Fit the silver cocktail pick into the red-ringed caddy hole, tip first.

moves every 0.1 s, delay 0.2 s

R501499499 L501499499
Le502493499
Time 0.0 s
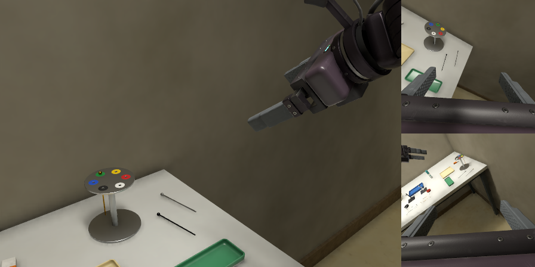C526 R628548461414539469481532593110e749561467 L525548375448560560554469578110e599535276

Le509482497
Le513476496
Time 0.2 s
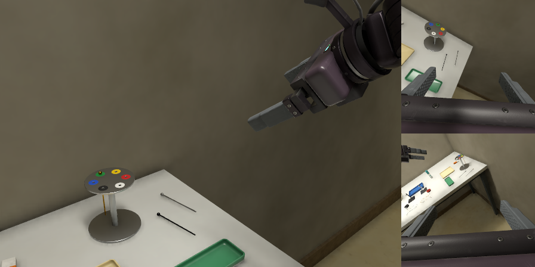C526 R628548461414539469481532593110e748561467 L525548375448560560554469578110e599534276

Le513474499
Le513475499
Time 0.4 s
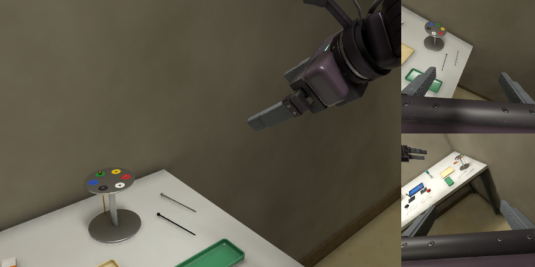C526 R628548461414539469481532593110e748561467 L525548375448560560554469578110e602528275

R501500500 Le513475500
Le513473502
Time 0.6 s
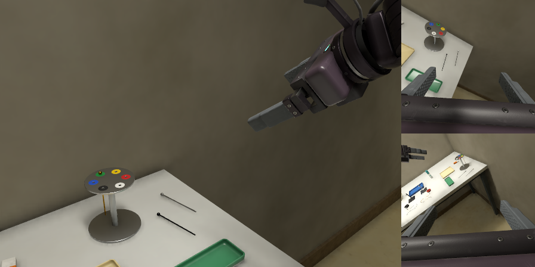C526 R628548461414539469481532593110e748561467 L525548375448560560554469578110e605523275

L497501503499500500460e501475504
L490504510496501498460
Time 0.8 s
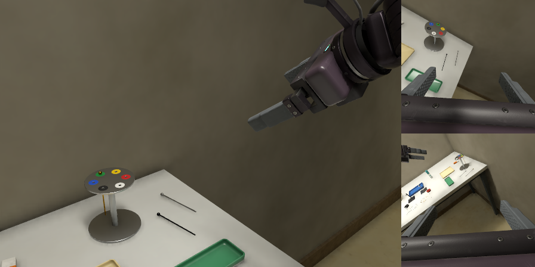C526 R628548461414539469481532593110e748561467 L525548375448560560554469578110e608516275

L482507517493502496460
L474510523491502495500
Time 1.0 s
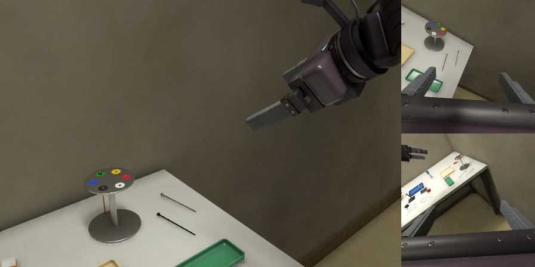C526 R628548461413539469481532593110e749561467 L523549377449563559554471579110e604512277

L469512528489503495460
L466513532488503495460
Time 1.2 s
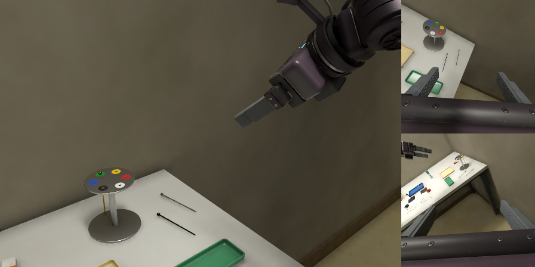C526 R628548461414539469481532593110e749561467 L517551382453569555555474580086e591508281

L473511527490502495460
L485506516494502497460
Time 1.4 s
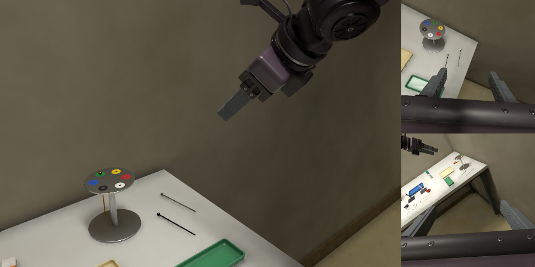C526 R628548461414539469481532593110e748561467 L509554390457575550556479580070e575506290

L493501507497501499460
L496500504497500499469
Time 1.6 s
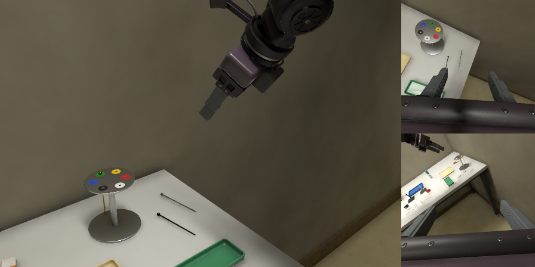C526 R628548462414540469481532593110e749561467 L505556394461579546557481580055e567508296

L495501505497500499500
L493502507498501499500
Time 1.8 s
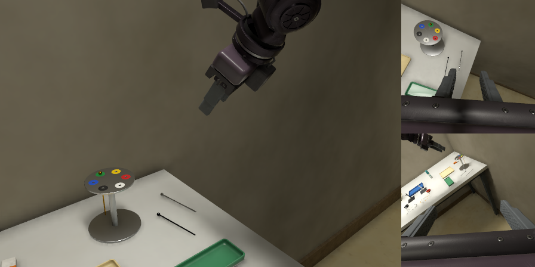C526 R628548461414539469481532593110e749561467 L504556395461581545557483581026e564510298

L493502507498501499500
L495502506497500499500
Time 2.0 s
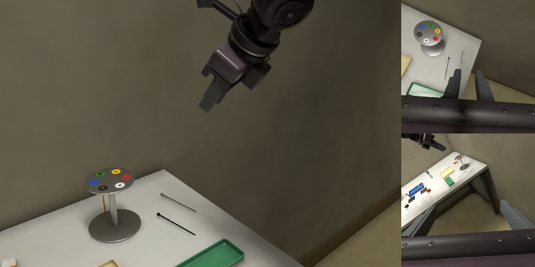C526 R628548461414539469481532593110e749561467 L502557397462582544557483580024e561512301

R502499499 L495501506497500500500
L495501507497501500500e486513516
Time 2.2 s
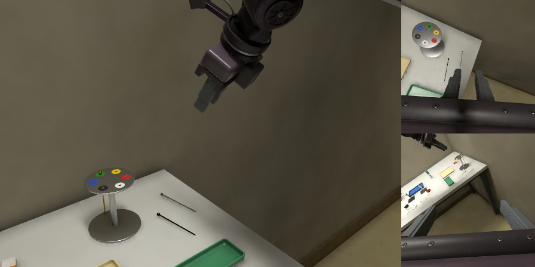C526 R628548461414540469481532593110e749561467 L500558398463583542557485581024e557515304

L494503504498501498500e490503515
L491505505497500497500e498474513
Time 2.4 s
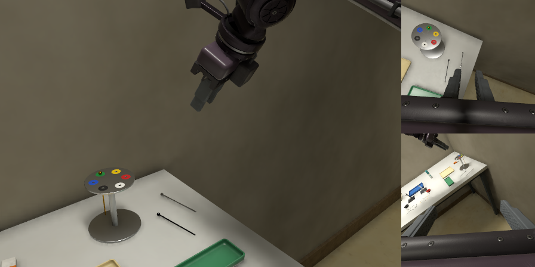C526 R628548461414540469481532593110e749561467 L499558400464584540558486581024e554518308

L488504510495501498500
L488504515494502498500
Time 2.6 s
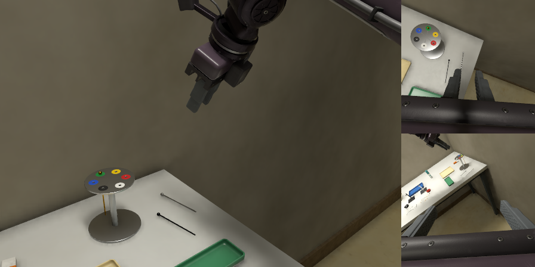C526 R628548461414540469481532593110e749561467 L496560401466586538557487581024e553514311

L487504516494502497500
L484505516494502497500
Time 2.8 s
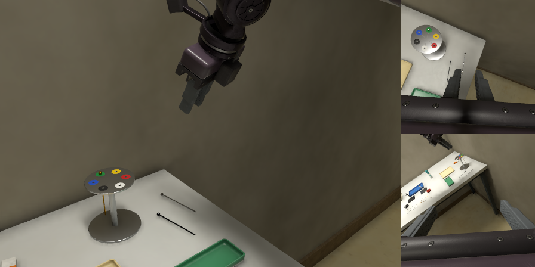C526 R628548461414540469481532593110e749561467 L493561404468588534558490581024e553503317

L479507519491502496500
L477508522489503495500
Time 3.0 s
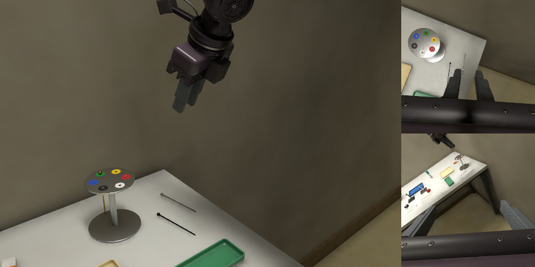C526 R628548461414539469481532593110e749561467 L489562408471591530559492580024e553497326

L480508522490503495500
L484507517492503496500
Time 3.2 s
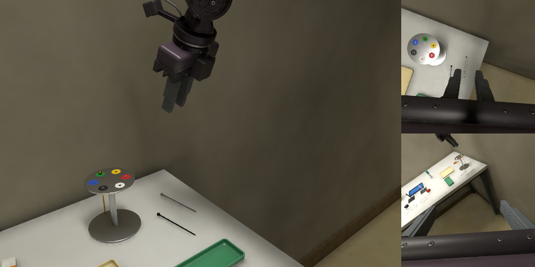C526 R628548461414540469481532593110e749561467 L484564413476594523560496580024e552491341

L489504512
L493501507
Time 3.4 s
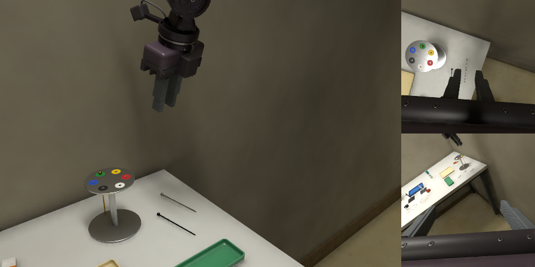C526 R628548462414540469481532593110e749561467 L480566417480597517562499578024e552491354

L497500502
hold
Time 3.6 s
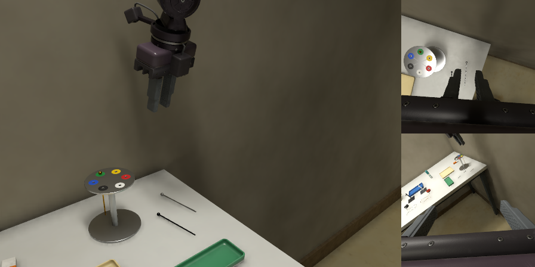C526 R628548462414539469481532593110e749561467 L478567419480597516562500578024e552492358

hold
hold
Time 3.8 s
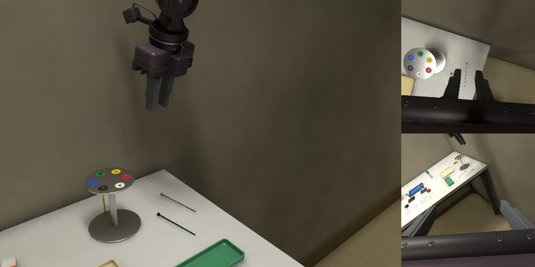C526 R628548461414539469481532593110e749561467 L478567419480597516562500578024e552493359

hold
L502498499
